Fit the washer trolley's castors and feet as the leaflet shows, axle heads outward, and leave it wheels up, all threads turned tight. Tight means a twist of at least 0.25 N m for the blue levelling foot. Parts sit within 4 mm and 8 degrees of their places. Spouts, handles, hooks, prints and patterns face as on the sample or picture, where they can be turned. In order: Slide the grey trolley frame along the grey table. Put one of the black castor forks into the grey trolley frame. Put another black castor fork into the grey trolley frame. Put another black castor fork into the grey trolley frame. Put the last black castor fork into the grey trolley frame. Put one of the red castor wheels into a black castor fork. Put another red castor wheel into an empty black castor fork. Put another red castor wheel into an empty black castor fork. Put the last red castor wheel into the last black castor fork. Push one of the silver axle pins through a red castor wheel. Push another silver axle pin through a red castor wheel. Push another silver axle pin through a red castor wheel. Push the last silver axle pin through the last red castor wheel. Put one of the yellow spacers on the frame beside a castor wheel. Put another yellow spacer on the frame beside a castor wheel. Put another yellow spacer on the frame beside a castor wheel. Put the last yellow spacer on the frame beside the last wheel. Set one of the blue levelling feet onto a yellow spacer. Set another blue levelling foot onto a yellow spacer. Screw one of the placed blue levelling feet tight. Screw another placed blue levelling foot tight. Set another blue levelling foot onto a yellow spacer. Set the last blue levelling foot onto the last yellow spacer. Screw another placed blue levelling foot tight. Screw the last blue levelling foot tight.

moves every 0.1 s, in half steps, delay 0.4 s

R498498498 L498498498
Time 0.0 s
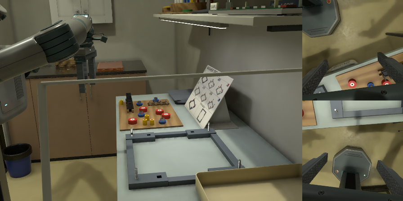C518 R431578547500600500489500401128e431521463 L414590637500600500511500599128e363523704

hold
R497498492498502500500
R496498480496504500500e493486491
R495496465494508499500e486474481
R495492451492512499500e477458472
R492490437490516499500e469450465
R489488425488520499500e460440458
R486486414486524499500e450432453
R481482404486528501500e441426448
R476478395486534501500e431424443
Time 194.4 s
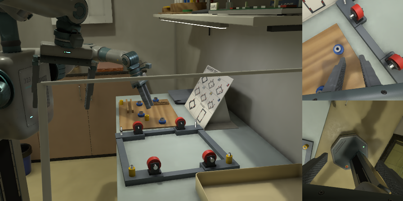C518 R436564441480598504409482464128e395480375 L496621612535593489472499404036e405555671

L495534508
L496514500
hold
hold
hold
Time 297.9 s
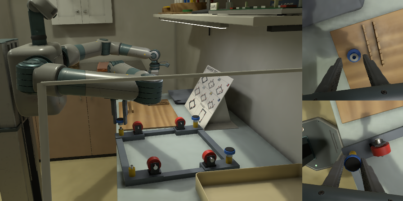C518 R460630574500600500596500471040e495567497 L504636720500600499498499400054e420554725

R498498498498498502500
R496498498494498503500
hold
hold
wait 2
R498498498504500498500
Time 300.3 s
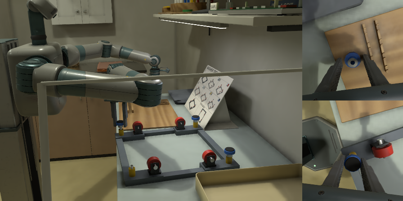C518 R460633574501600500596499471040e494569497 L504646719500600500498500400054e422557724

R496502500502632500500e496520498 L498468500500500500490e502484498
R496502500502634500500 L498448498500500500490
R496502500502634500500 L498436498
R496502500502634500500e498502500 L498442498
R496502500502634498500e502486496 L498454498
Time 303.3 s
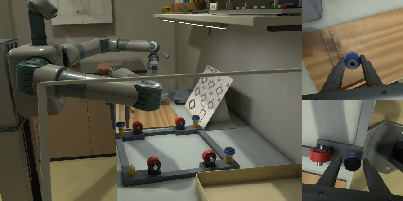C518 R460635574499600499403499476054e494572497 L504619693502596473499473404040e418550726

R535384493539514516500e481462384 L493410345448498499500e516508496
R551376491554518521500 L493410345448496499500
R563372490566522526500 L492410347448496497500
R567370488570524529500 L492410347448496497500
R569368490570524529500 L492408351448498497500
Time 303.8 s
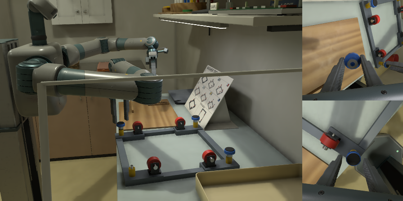C518 R461625574498600504421500439054e494565493 L503600656504577436500436423040e419551725

R571364491570526529500 L494408353448498499500
R571362489572526527500 L494408355448498499500e542528478
R574360487572526527500 L494408353448496499500e551532471
R574360483572524527500 L494406355450496499500e560542461
R574360483572524529500 L493408357450496497500e567558454
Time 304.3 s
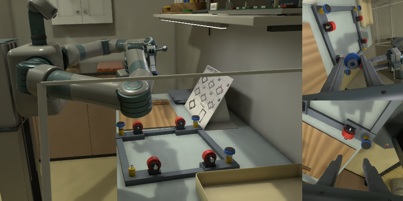C518 R474597572484586548412509454054e484566460 L502581624507548413500413452040e423554724

R572368483568522527500 L495412367452496497500
R564384484560520524500 L493422381456496498500
R551408487546516518500 L495436407464496501500
R535434491533512513500 L494454433474498500500
R518462496519508508500 L495474463484498500500
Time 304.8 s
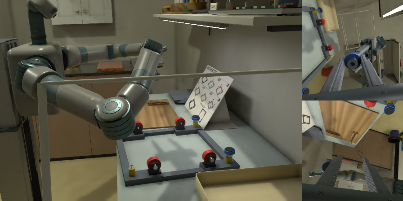C518 R490567569482546587403508476054e471575443 L501561592509513401500401486040e434561717

R506482501
hold
hold
hold
hold
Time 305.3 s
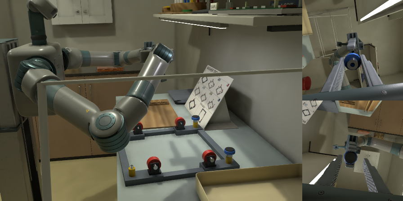C518 R501548567489514598401501489054e468583441 L501548573511489401499401511040e445572707

L498498500
R496500502 L498498502
R496500504
hold
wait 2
R497498516502498500500
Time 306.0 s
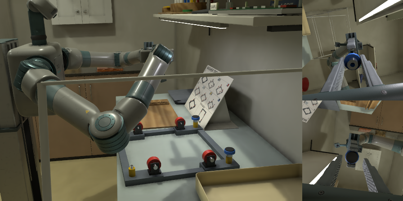C518 R501548567490513599401500489054e467584441 L500548572511488401499401512040e445573707

R497500530502498502500
R495502548
R493504554e525498531
R491504549e522498526
R492502539e518496522
R494500524 L496498500
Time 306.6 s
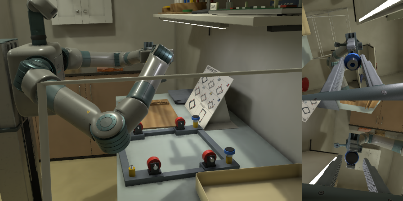C518 R501548569489512599401500489054e469584443 L500548572511488401499401512040e445573707

R497500510
hold
hold
R498498500502500500460
R498498500500500500460
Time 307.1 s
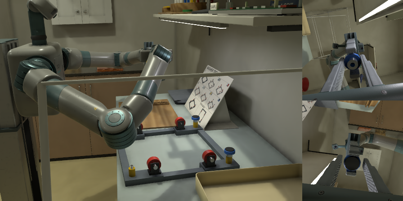C518 R500549579488512599401499488054e473583448 L500548573511488401499401512040e445573707

R496498500500500500460
hold
hold
hold
L498498500500500498514
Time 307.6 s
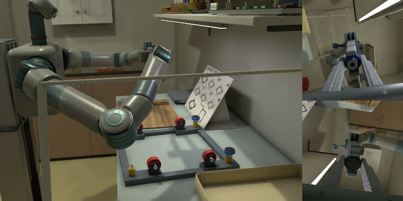C518 R500549579489511599401499489040e473584448 L500548573511488401499401512040e445573707

hold
hold
L498498500500500500500
R499496490 L497500512
R501494470 L495502532
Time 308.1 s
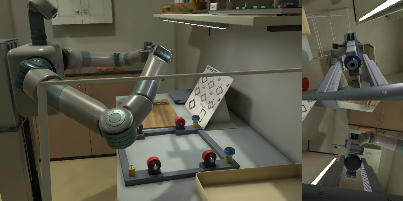C518 R500549579489512599401499489040e473584448 L500548573511488401499401512054e445573707

R498502440497494494500 L484522545510502499500
R490520411489484485500 L466550545530504499500
R478548391481470472500 L447584527553508497500
R467576382472458459500e485502485 L435610504571510497500e490388517
R459594380466450451500e488490481 L431624485579512495500e516382496
R457602381463446448500e492482483 L432628479583512496500e533370469
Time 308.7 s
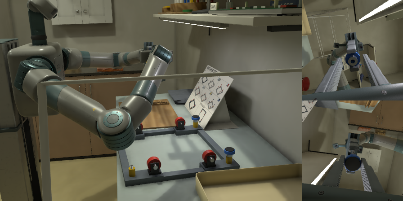C518 R500549576488512599401499489040e471584445 L500549576511488401499401512054e442573710

R459604380463444448500e492476481 L432626479585512496500
R459604378461444448500 L431626483587512496500
R462606376459444446500 L431626487587512494500
R464606374459444446500 L430624491589512494500
R466606372459444446500e471474465 L430622493589512494500
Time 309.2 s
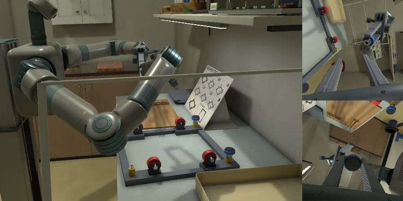C518 R495562553471533590409520463040e465584439 L488569578504530405496405470054e440551713

R468604372459444446500e458458452 L430618495589510494500e587394297
R470602371459444446500e447448441 L434614496585510496500e596458294
R472600373461444446500e436446438 L440604496577510495500e586492293
R476598375461444446500e427456439 L452590497561508496500
R477596377461444446500 L466572501541506496500
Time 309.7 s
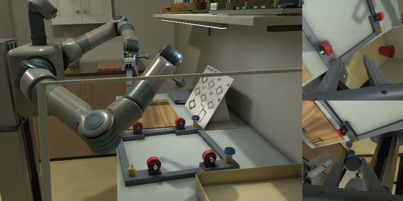C518 R487585527460569560444534424040e461580433 L474597574499581441489441420054e454516688

R477594385463448450500 L480552502
R481592404470456457500
R486586432477468470500 L496510504502500500500
R492572461486482483500
R496552484493492491500
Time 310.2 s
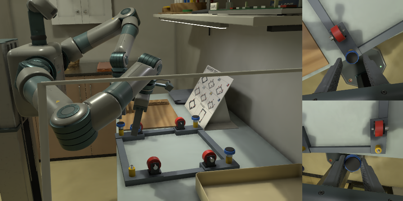C518 R482608499477595522494521402040e446570419 L462620573499600494481494402054e470510647

R498528496
hold
L498498502
hold
hold
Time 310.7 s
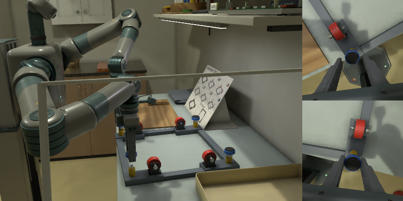C518 R479628481500600500523500403040e433570411 L460626573499600501481500402054e472511643

hold
hold
R500496502 L498498504
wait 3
L498500502
hold
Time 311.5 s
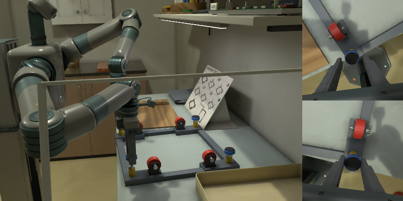C518 R479630481500600500523500403040e432571411 L460626573499600500481500402054e472511643

L498502502
R496504500 L498514502
R494514497502500498500 L500532504498500498500
R494520497 L500544504
R496520500 L498546502
R498516502 L498532502
R498514502500504500500
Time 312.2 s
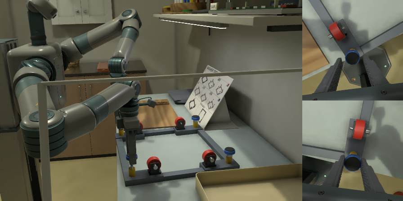C518 R479630481500600500523500403040e432571411 L460626574499600500481500402054e472512643

R498508504500540500500
R498502504500584500500
R498502504500618500500
R498502504500630500500
R498502504500634500500e506500503
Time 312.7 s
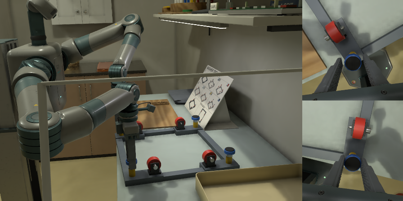C518 R479634480501600501523500403040e430571411 L460634574500600500481500402054e475518642

R498502504500634500500
R498502504500636500500
R498502504500636500500
R498502504500636500500
R498502504500634500500
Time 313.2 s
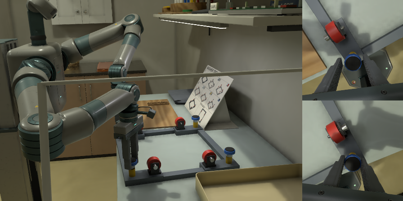C518 R479634480501600500448500415040e431572411 L460634574500600500481500402054e475518642

R498502504500634500500
R498502504500634500500
R498502504500634500500
R498502504500634500500
R498502504500636500500
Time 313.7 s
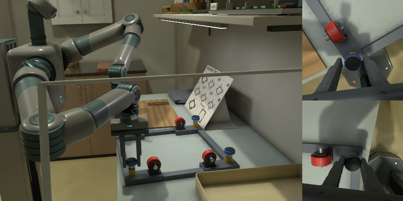C518 R479634480500600499400500499040e432573411 L460634574500600500481500402054e475518642

R498502502500636500500
R498502502500634500500e500498500
R498502502500630500500
R498502502498594500500
R498502502498552500500
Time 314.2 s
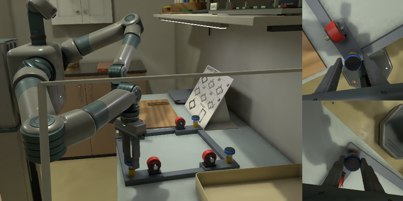C518 R479634480499600499445500583040e432574412 L460634574500600500481500402054e475518642

hold
hold
hold
R498500504500500500510 L498500500500500500495
R496498504500492498509 L498500500500494500500
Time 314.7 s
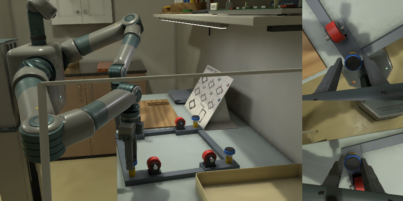C518 R479634480499600500520500598040e431574411 L460634574500600500481500402054e475518642

R496496504500458498500 L498500502500462500500e499496494
R496494502500418498500 L498498502500424500500
R498494502500388500500 L496498502500396500500
R498496502500376500500 L498498502500386500500e499494494
R500498502500374500500 L498498502500384500500
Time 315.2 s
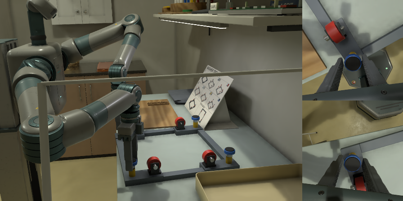C518 R479635481499600500523500597049e431574411 L460634574500600500481500402049e475518641

R498498502500374500500 L498498502500390500500
R498498502500374500500 L498498502500424500500
R498498502500372500500 L498500502500460500500
R498498502500372500500
R498498502500374500500
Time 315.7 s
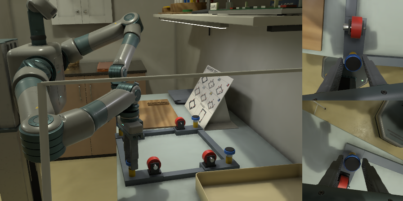C518 R479634481500600500449500586049e431573411 L460634574500600500549500413049e474516640

R498498502500374500500
R498498502500374500500
R498498502500374500500e502490498
R498498502500374500500 L498498502
R498496500500374500500
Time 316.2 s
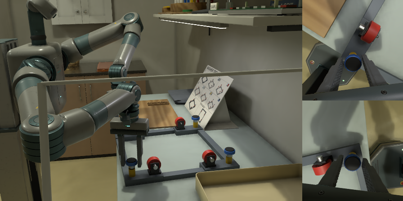C518 R479634481500600500400500508049e431573411 L460634574500600500576500435049e474516640

R498496500500374500500
R498498500500374500500
R498498502500374500500
R498498502500374500500
R498498502500374500500
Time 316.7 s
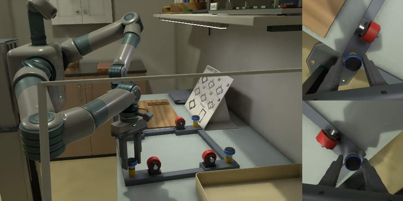C518 R479634481500600500435500424049e432572411 L460634574500600500575500434049e474516640

R498498502500374500500
R498498502500380500500
R498498502500416500500
R498498502500456500500
hold
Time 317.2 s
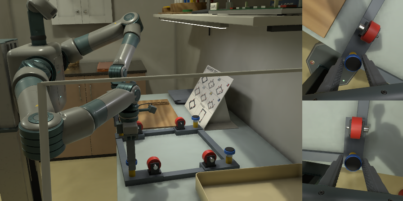C518 R479634481500600500515500401049e431572411 L460634574500600500575500434049e474516640

hold
hold
R498498502500544500460 L498498502500546500460e500500496
R498498502500586500460 L498498502500590500460
R500498502500618498460 L496498502500624500460e504508502
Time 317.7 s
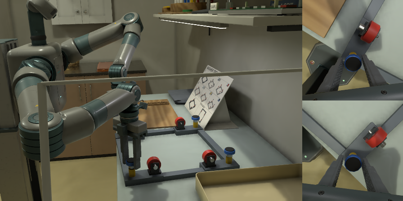C518 R479634481500600500572500431049e431572411 L460634574500600500575500434049e474516640

R498498502498626498500 L496498502500632500490
R498496502498628500500 L496498502500634500490e504510502
R498498502500630500500 L496498504500636500490
R498498502500630500490e502498500 L496498502500636500500e504508504
R498498504500630500490 L496498504500636500500
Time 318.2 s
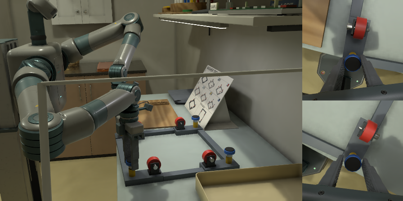C518 R479634481500600500540500409049e431572411 L460634574500600500543500410040e474516641

R498498504500628500490 L496498504500634500500e502508502
R498498504500628500500 L496498504500634500500
R498498504500628500500 L496498504500634500500e502506502
R498498504500630500500 L498498504500634502500
R498498504500630500500 L498498504500634502500e502506502
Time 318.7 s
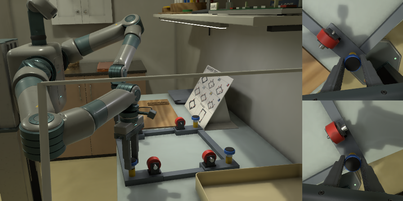C518 R479634480500600500447500415040e431572411 L460634573500600500446500416040e475518641

R498498504500628500500 L498498504500634500500
R498498504500628500500 L498498504500636500500e502506504
R498498504500628500500 L498498504500636502500
R498498504500630500500 L498498504500634502500e502506502
R498498504500630500500 L498498504500634500500
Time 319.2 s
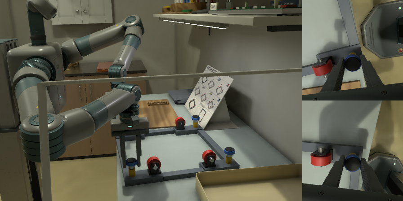C518 R479635480500600500400500495040e431573411 L460635573500600500400500501040e475520642

R498498504500628500500 L498498504500634500500
R498498504500628500500 L498498504500634500500e502508504
R498498504500628500500 L500498504500634500500
R498498504500630500500 L500498504500636500500e500504500
R498498504498630500500 L500498502500636500500
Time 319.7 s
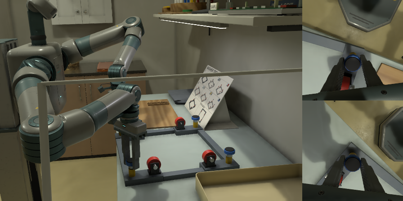C518 R479635480499600500440500580040e431574411 L460635573500600500448500585040e476521643

R498498504498630500500e502500500 L500498502500636500500e500502498
R498498502500628500500 L498498502500634500500
R498498502500628500500 L498498502500634500500e500500496
R498498502500628500500 L498498502500634500500
R498498502500630500500 L498498502500628500500
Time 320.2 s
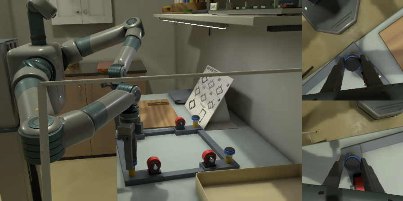C518 R479635480500600500522500598040e431575411 L460635574500600500536500593040e476522644

R498498502500630500500 L498498502500590500500
R498498502500622500500 L498498502500546500500
R498498502500586500500
hold
hold
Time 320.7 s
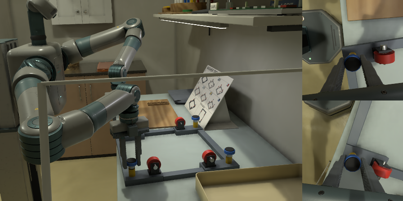C518 R479635480500600501596500528040e431575411 L460635574500600500599500510040e476523644

hold
hold
R498496502500454500510 L498498502500456500510e498496496
R498496502500410500509 L498498502500410500509
R498496502500374500500 L498498502500374500500e498494496
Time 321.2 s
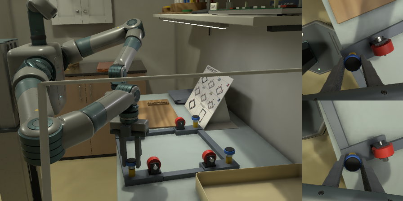C518 R479635480500600500596500472040e430575411 L460635574500600500599500490040e476524645

R498498502500366500500 L498498502500366500500
R498498502500364500500 L498498502500364500500
R498498502500364500500e506494501 L498498502500362500500e500498496
R498498502500364500500 L498500502500362500500
R498498502500362500500 L498500502500362500500e499494492
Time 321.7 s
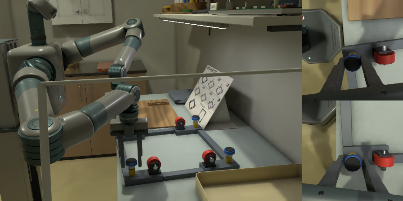C518 R479635480500600501599500513049e431575411 L460635574500600500595500531040e476523644

R498498502500362500500 L498500502500364500500
R498498502500362498500 L498498502500364500500
R498498502500364498500 L498498502500364500500e498498496
R498498502500364500500 L498498502500364500500
R498496502500364500500 L498498502500364500500
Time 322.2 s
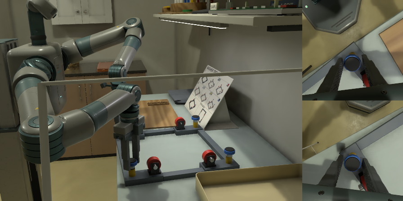C518 R479635480500600500550500587049e431574411 L460635574500600500533500595049e476522644

R500496502500364500500 L498498502500362500500e499496494
R498498502500364500500 L498498502500362500500
R498498502500364500500 L498498502500364498500
R498498502500364500500 L498498502500364500500e498498496
R498498502500364500500 L498498502500364500500
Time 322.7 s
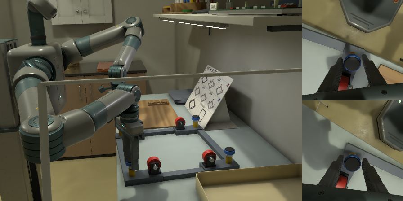C518 R479635481500600500442500582049e431574411 L460635574500600500429500570049e476521643

R498498502500362500500e502492500 L498498502500364500500e497492492
R498498502500362500500 L498500502500364500500
R498496500500362500500 L498500502500364500500e497492490
R498498500500364500500 L498500500500362500500
R498498502500364500500 L498498500500362500500
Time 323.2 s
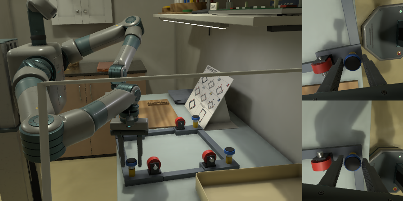C518 R479635481500600500400500493049e431574411 L460635574500600500403500475049e475520643

R498498502500364500500 L498498502500362500500e497494492
R498498502500364500500 L498498502500364498500
R498498502500364500500 L498498502502364500500
R498498502500364500500 L496498502500364500500
R498496502500370500500 L498498502500370500500e499494494
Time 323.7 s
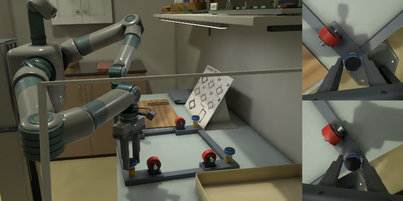C518 R479635481500600500455500411049e431572411 L460635574499600500472500404049e475518642

R498496502500408500500 L498498502500410500500
L498498502500454500500
L498498502500486500500
hold
hold
